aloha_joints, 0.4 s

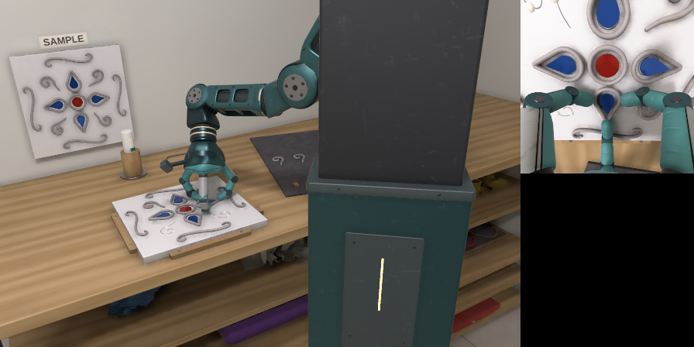R joints -73 24 60 35 -103 63, 133 393 15, 0 0 -100, 98 21 0, 43, tips 0 -30 136, 26 15 136, -26 15 136. Torso joints 794. Base. Camera -808 30 538, 89 22 -41, 22 -97 -4
[-1.279, 0.412, 1.048, 0.616, -1.793, 1.105, 0.29, 0.000, -0.030, 0.136, 0.026, 0.015, 0.136, -0.026, 0.015, 0.136, 0.794, 0.000, 0.000, 0.000]

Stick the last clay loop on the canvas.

[-1.279, 0.413, 1.047, 0.616, -1.793, 1.105, 0.33, 0.000, -0.033, 0.137, 0.027, 0.016, 0.136, -0.029, 0.017, 0.137, 0.794, 0.000, 0.000, 0.000]
